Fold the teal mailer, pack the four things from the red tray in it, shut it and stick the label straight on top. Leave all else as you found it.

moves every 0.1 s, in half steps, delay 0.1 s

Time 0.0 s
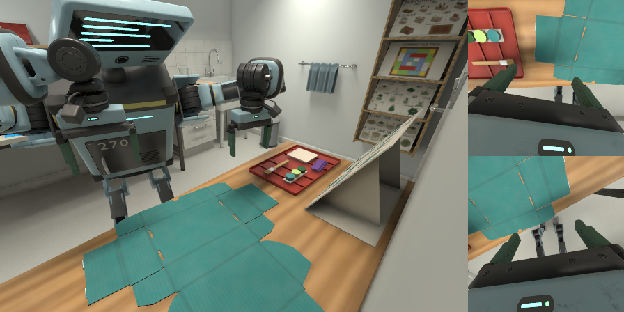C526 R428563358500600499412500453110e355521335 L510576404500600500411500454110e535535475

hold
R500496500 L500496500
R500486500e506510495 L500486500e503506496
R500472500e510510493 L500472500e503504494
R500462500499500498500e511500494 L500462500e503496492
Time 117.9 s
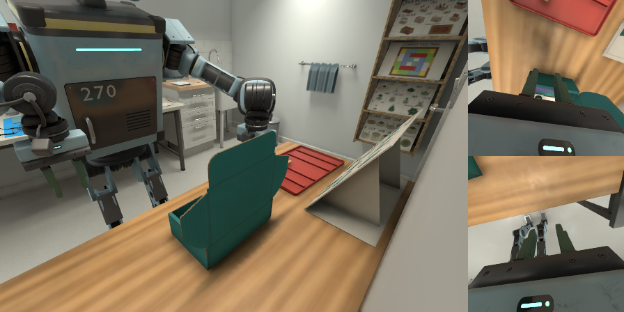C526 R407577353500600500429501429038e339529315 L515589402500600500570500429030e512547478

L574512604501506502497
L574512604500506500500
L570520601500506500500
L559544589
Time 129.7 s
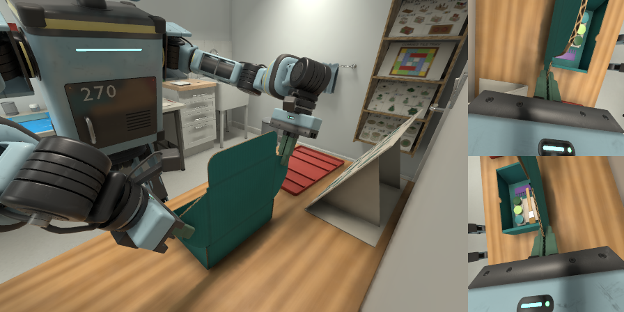C526 R478576324545578543570500428002e379536322 L528571373475594477432500574002e514530458

R498500501501504502500 L498500501500494500500
R494500505499528503500 L496500505500472500500e509502527
R488500515499552503500 L488500508499448498500
R485500523498560501500 L485500510499436498500
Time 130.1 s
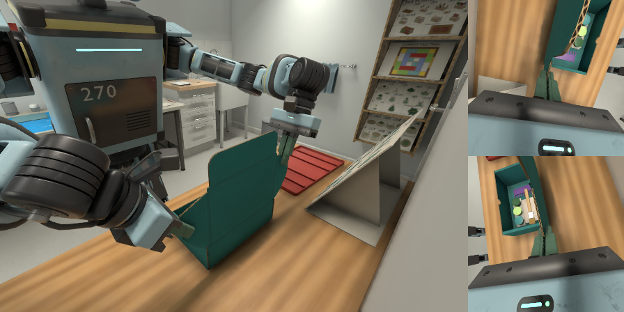C526 R478576324550579536559500419002e372537320 L527571374478594474422500563002e516531463

R486498525501560502500 L483500511500434500500
R491500527501562502500e468512499 L484502508500436500500
R495502525500562500500e483522506 L483502506499436498500
R498502526499564498500 L481502503496436497500
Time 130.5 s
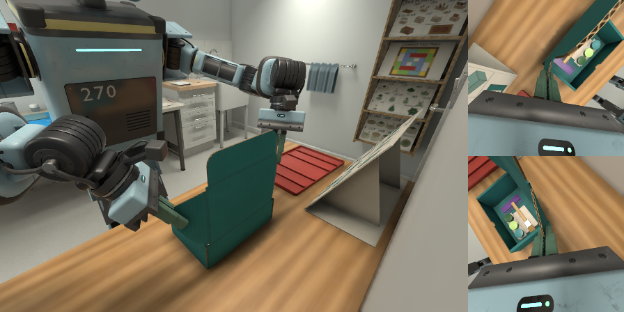C526 R475576329560579514523499403002e365538319 L524571376491594466403500525002e517533469

R500502527498564496500 L480502501496434497500
R503502528497564495500 L479504502494432497500
R505502527498564492500 L478504500491432496500
R508504528497566490500 L477506499489434497500
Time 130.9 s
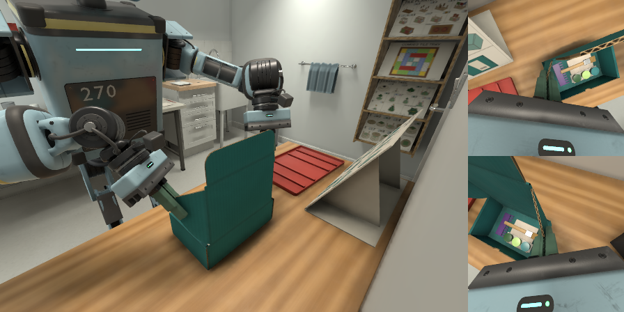C526 R475576335562576483476498403002e367545322 L520571376511593464403502476002e516536472

R508504528496564488500 L477508499488434495500
R508508528494558485500 L476510501483438493500
R506510524493552481500e550536549 L474512502479446490500
R500514522488538477500e526532538 L477516507477462485500
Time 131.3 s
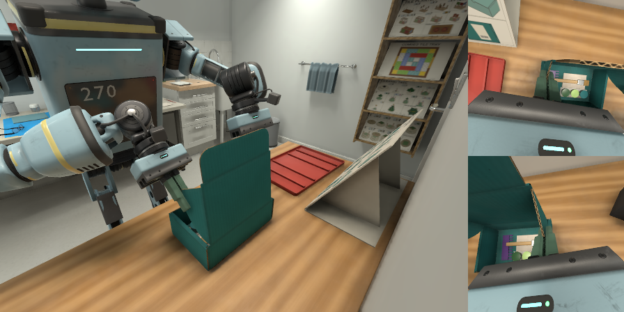C526 R476578341553568450431500427002e381556334 L514572377534587466429500430002e513543468

R494516519482520473500e501530524 L478520514474480480500
R489520517479508473500 L480524517474492475500e492528538
R489520514478502475500 L481526519476498474500e493526539
R490520512476496476500 L484526517479502473500
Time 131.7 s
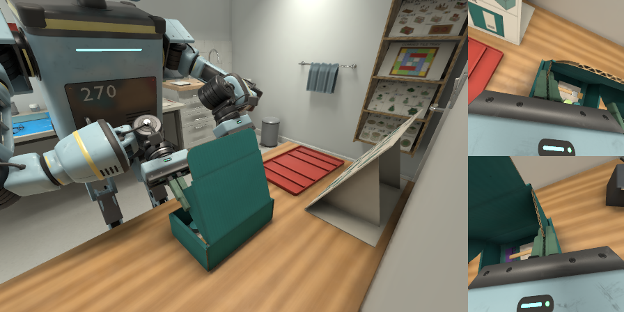C526 R475582345557549434422505437002e379562338 L509575379551573455439494421002e511549475

R489522510476492479500 L487530518482506473500
R488518508476488483500 L490526516486510473500
R489516506478486489500 L492524515492512475500
R493510504486490494500 L496518509498510483500
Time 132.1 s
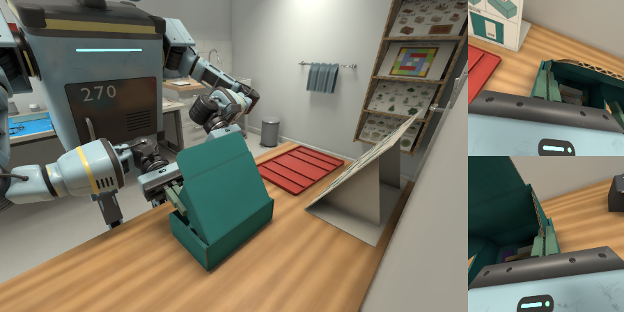C526 R472587346566528430427503432002e373565339 L507579383560556443434495425002e509553483

hold
L502508499
hold
L500500500500500500500
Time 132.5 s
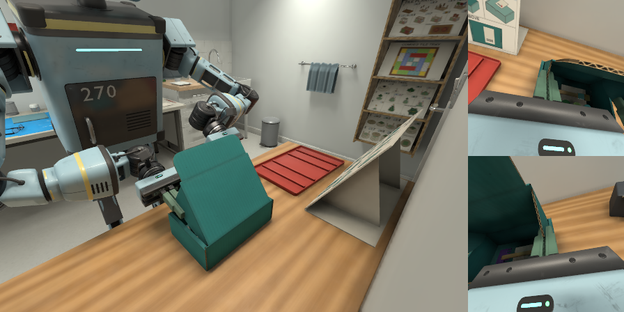C526 R471588346568524431428501430002e372566339 L506580384561552440431498428002e509553485

hold
hold
hold
L500500500500500500500
hold
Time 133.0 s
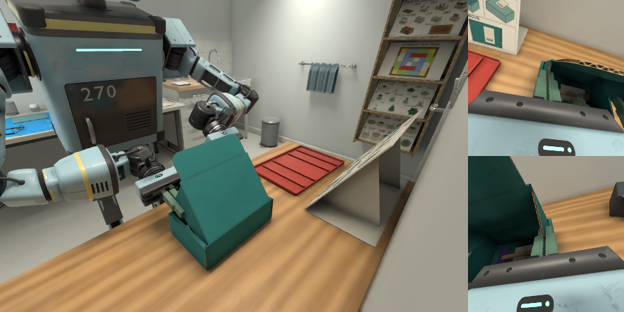C526 R471587346568524431428501430002e372566339 L506580384561552440431497428002e509553485

R503500501499498498500
hold
hold
L501500497500500500518
hold
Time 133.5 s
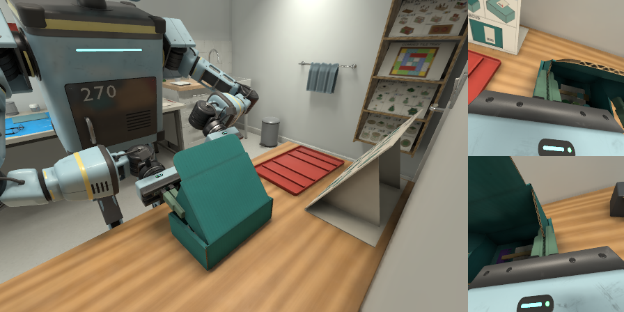C526 R472587346568524431429501430002e372566339 L506580384561552440431497428003e509553485

hold
hold
L499502503502500499504
L497502506504500498500
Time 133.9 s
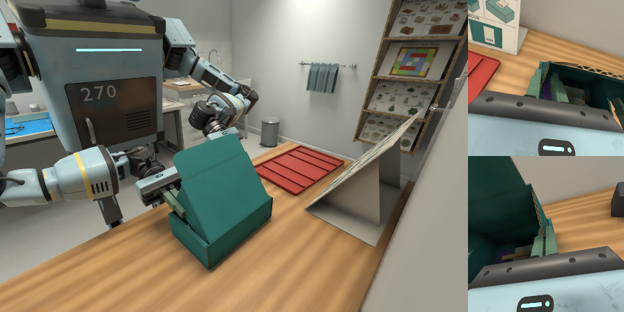C526 R472587347569524431429501430002e372566338 L506580384561552440431497428024e509553485

L488490520507504496500
L475468542514514493500
L478454554524526490500
L499460550535538489500
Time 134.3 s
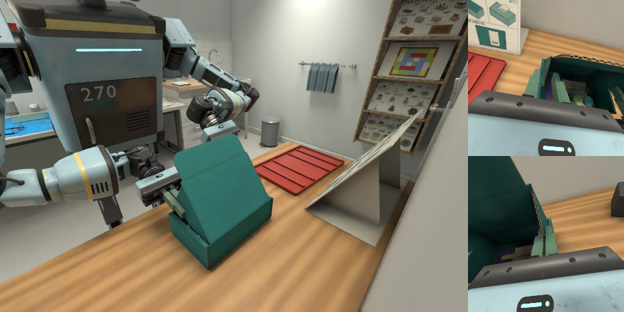C526 R472587347569524431429501429002e372566338 L502574391557555440424508435024e511549490

L517466538543546487503e533414551
L523466527545548486500e530414541
L520462517545548486506
L517462507545548486500
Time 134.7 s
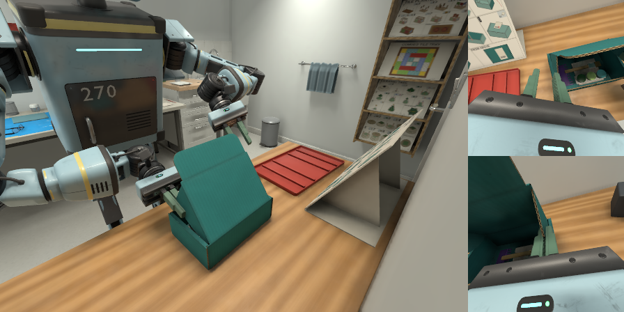C526 R472587346569524431429501430002e372566338 L506567398543569442410532471032e517532498

L518456495545548486508
L517454485545548486500
L515452477545548486509
L513452473545550486500
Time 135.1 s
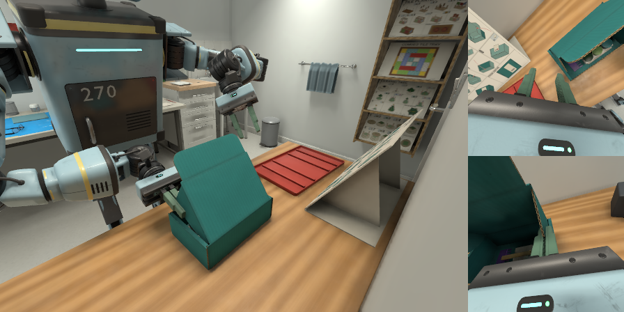C526 R472587346569524431429501430002e372566338 L509557395532583453412544517049e521521492

L508452467545550486509
L500456457545548486500
L482470444537540488500e492458398
L454492429525528492500e484474391
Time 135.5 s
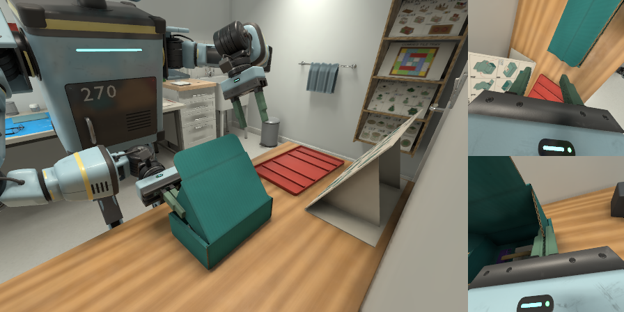C526 R472587346569524431429501430002e372566339 L509549386527592470429539558058e521511474

L432512420513514495500e474492389
L421528417e467506393
L436522432499500498503
L466514466
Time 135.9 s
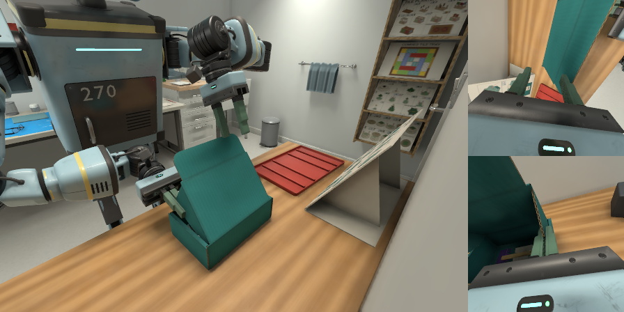C526 R472587346569524431429501430002e372565339 L494553369527593475434537565058e515511452

L492502493
hold
hold
hold
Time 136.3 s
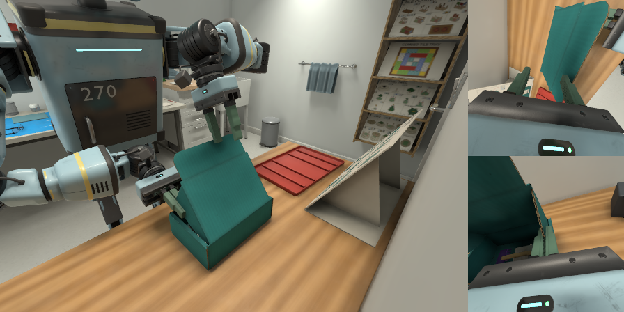C526 R472587346568524431429501430002e372565339 L493553369527593474433538565061e515511451

hold
L495510512500502500500
L489520522500504500500
L482532527
L479540524
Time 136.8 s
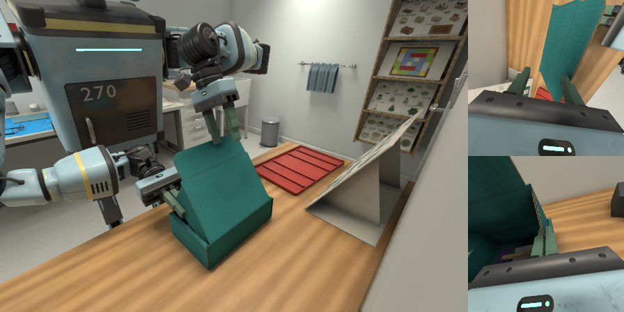C526 R472587347569523431429501429002e372566339 L492555371527593473435538565060e515514453

L481552521
L488558515
L498560505
L505558497502500499497
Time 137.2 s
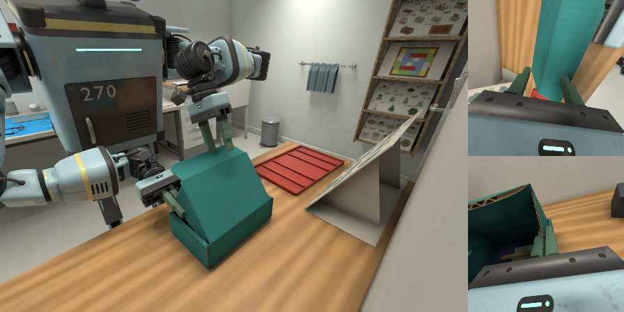C526 R472588347569522431429501429002e372566339 L489564375527592473434538565060e516518454

L511552490499500498500
L513542486495500496492
R500496500 L514532488494500492500
R499496503501498497518 L514526488494500492493
